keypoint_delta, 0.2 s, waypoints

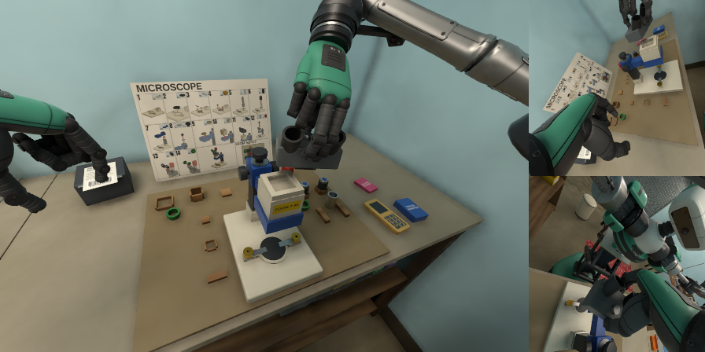R 81 151 294, -21 98 3, -3 2 -100, 53, tips 15 12 124, 25 80 125, 7 80 125, -10 43 56, -22 41 51. L -240 178 195, -1 100 0, -56 0 -83, 34, tips 15 -13 124, 15 -80 126, 6 -44 74, -10 -40 66, -21 -39 59. Base. Head -14 26. Camera 440, 3 61 79, 100 -5 0

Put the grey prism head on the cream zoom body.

R479496476482496482512501514t503526496i499487498m499488497r500500500l500500500 L500500500497500496502500503t500500500i500500500m500500500r500500500l500500500 B500500500 E500500
